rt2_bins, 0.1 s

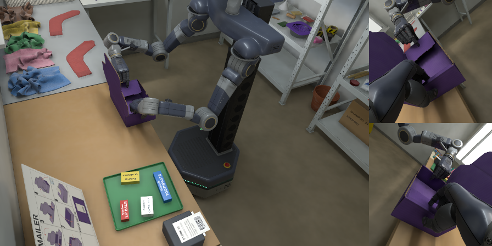R 515 -138 73, 2 33 -94, 1 94 33, 17, tips 15 24 125, 15 69 125, 7 44 74, -10 40 66, -22 39 59. L 517 89 50, 1 -14 -99, 0 99 -14, 0, tips 18 -36 123, 17 -54 122, 7 -46 61, -10 -43 56, -22 -42 51. Base. Camera 884 1058 1087, -38 -59 -72, -89 45 10

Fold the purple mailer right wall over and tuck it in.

0 128 128 125 108 128 128 209 128 128 128 128 128 128 128 128 128 128 128 128 128 128 128 128 128 128 128 128 128 255 128 128 128 128 128 128 128 128 128 128 128 128 128 128 128 128 128 128
